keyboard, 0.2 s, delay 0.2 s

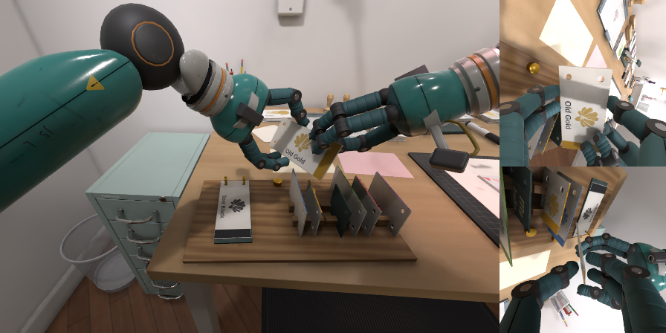R 111 148 272, -73 60 33, -68 -61 -41, 9, tips 0 -14 146, 12 12 147, -12 13 147. L 66 164 315, 71 60 37, 51 -80 32, 54, tips 0 36 145, 12 -35 147, -12 -35 147. Base. Head -1 35. Camera 286, 0 57 82, 100 0 0

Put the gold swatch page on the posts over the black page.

R> d8 r6 s4 x1 thumb 0 2 0 index 0 -3 -1 middle 0 -2 -1 L> x15
